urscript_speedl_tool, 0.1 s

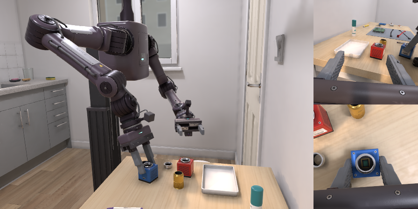R -40 346 721, 33 92 -23, -56 0 -83, 45. L 128 305 928, 3 0 -100, -100 0 -3, 74. Camera 1187, -1 20 98, 100 3 0

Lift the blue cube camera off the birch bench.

speedl(in_tool([0.031, -0.001, -0.072, 0.00, 0.00, 0.00]), a=5) # right
rq_move(175) # right
speedl(in_tool([0.000, 0.000, 0.000, 0.00, 0.00, 0.00]), a=5) # left
rq_move(84) # left
